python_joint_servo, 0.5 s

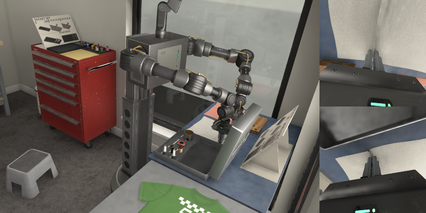R joints 83 -16 -121 58 -59 10 73, 523 73 14, 0 5 -100, -100 -10 0, 2. L joints 86 33 -119 96 -57 -6 67, 504 261 14, 1 -5 -100, -100 -10 -1, 6. Torso joints 774. Base. Camera 1135 -1215 916, -58 67 -45, 73 68 7
right.servo_j([1.449, -0.281, -2.104, 1.008, -1.030, 0.168, 1.268])
right.gripper.move(0.002)
left.servo_j([1.494, 0.582, -2.072, 1.673, -0.988, -0.102, 1.168])
left.gripper.move(0.006)
torso.move(0.774)
base.move(0.000, 0.000, 0.000)

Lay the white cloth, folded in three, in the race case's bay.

right.servo_j([1.481, -0.262, -2.074, 1.068, -1.053, 0.155, 1.295])
right.gripper.move(0.000)
left.servo_j([1.525, 0.600, -2.059, 1.716, -1.015, -0.092, 1.190])
left.gripper.move(0.007)
